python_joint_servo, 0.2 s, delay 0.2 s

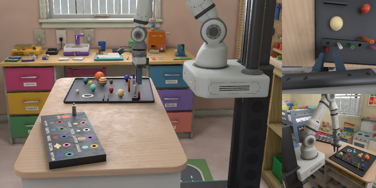R joints 12 29 141 -1 10 -18, 384 -72 94, 0 0 -100, 12 -99 0, 27. Torso joints 568. Base. Camera 527 1598 553, -9 -95 -30, -100 9 1
arm.servo_j([0.218, 0.503, 2.454, -0.017, 0.181, -0.316])
arm.gripper.move(0.027)
torso.move(0.568)
base.move(0.000, 0.000, 0.000)

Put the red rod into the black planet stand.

arm.servo_j([0.198, 0.577, 2.449, -0.015, 0.113, -0.302])
